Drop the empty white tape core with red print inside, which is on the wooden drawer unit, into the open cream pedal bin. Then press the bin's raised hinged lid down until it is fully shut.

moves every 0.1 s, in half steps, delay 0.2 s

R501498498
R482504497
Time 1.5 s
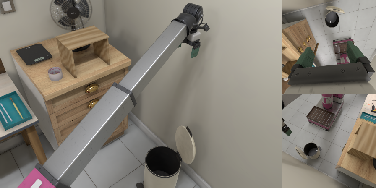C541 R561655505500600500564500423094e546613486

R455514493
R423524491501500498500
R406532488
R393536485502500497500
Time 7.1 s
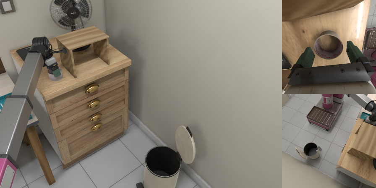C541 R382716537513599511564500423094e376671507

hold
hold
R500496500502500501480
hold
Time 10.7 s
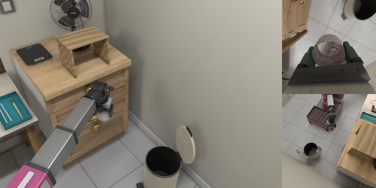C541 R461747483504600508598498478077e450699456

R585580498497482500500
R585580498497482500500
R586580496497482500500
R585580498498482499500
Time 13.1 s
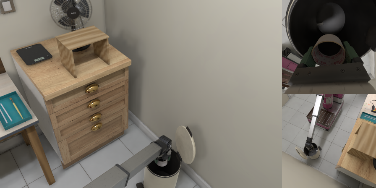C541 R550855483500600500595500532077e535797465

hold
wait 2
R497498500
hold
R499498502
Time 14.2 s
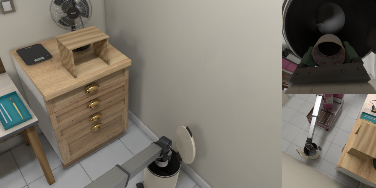C541 R550855483500600500595500532077e535797465

hold
hold
hold
R504470501501500498500
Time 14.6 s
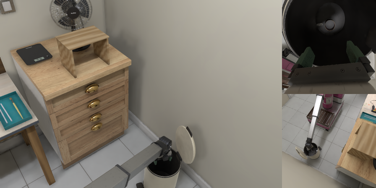C541 R550855483500600500595500532094e535797465

R510438503502500494500
R516406502503500490500
R518392503503500490500
R519384505504500488500
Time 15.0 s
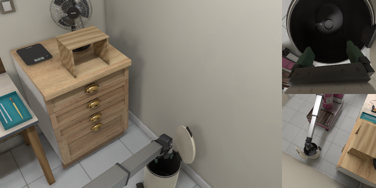C541 R552845484504600501595496532094e535788465

R521384506504500488500
R521382506504500488500
R521384506503500490500
R519384505504500488500
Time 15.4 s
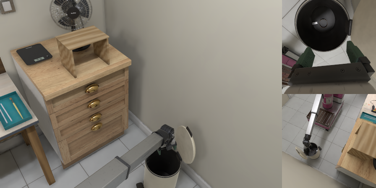C541 R555824485511599504594488532094e534772464

R522384504504500488500
R528386506504500488500
R539392512503500490500
R556412519503500492500
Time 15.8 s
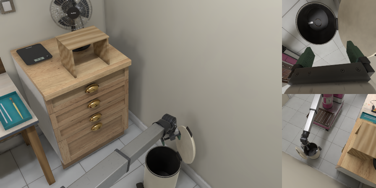C541 R560800486519598507593480531094e534751464

R570436524502500494500
R568462523
R552480518
R529492508
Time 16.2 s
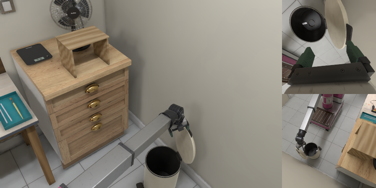C541 R573784490524597508592474531094e545733468

R510496503
hold
hold
R507516501
R513534500
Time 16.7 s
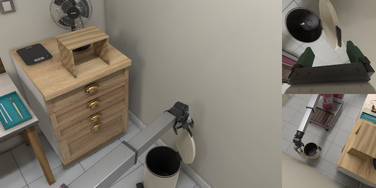C541 R577783492524597508592474531094e548733469

R513546500500502500500
R507546501
R503540500
R498528499
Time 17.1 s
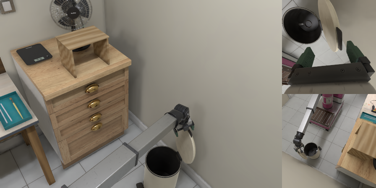C541 R579790492525597508592474530094e550740470

R486514495
R470504489
R446500481
R426500475
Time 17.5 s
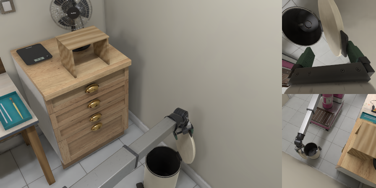C541 R578795492525597508592474530094e549744469

R406506470
R395514466
R391524464
R394534463
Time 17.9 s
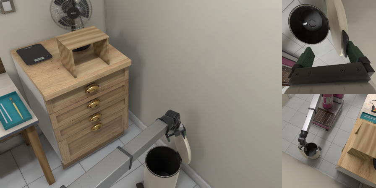C541 R561796486525597508592474530094e530745462

R399544467
R403554468
R408564472
R415572472
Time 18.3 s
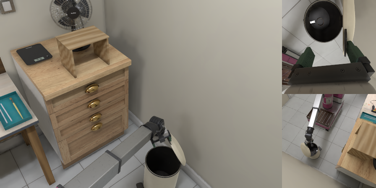C541 R542803480525597508592474530094e515751456

R423582475
R429588478
R438594479
R446600481
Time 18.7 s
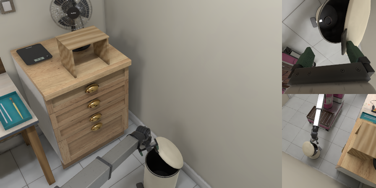C541 R522820474525596508592474530094e495768449

R458606485
R469606488
R479594494
R485578496
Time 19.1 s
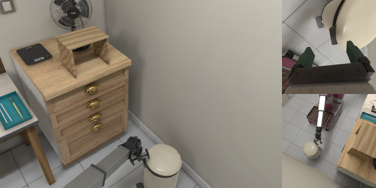C541 R513839470525597508592474530094e488783447

R494558498
R498538499
R500518500
hold
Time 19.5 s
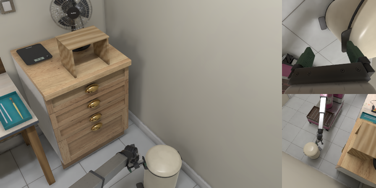C541 R509856469525597508592474530094e485798446

R498508499
hold
R498504499
R492482497
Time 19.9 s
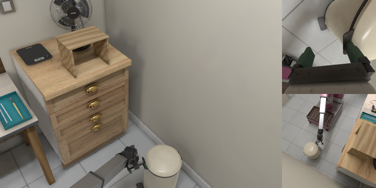C541 R509857469526596509591472530094e485800446

R484456495
R478424493
R475408490
R475402490
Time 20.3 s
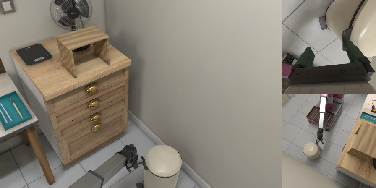C541 R507850468525596508592474530094e483792445

R476410492
R482426494
R486448495
R494472498
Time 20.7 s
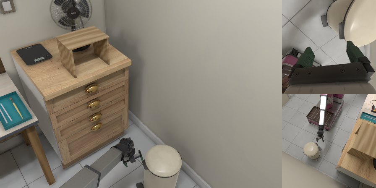C541 R502833467525597508592474530094e479779443

hold
hold
hold
hold
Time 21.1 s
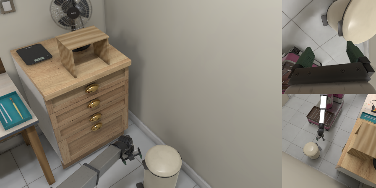C541 R501828467525597508592474530094e477773442

hold
hold
hold
hold
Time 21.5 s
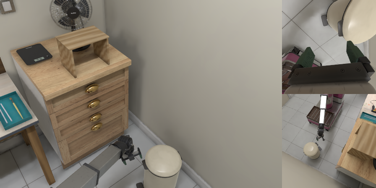C541 R501828467525597508592474530094e477773442

hold
hold
hold
hold
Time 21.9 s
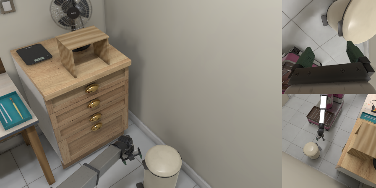C541 R501828467525597508592474530094e477773442

done
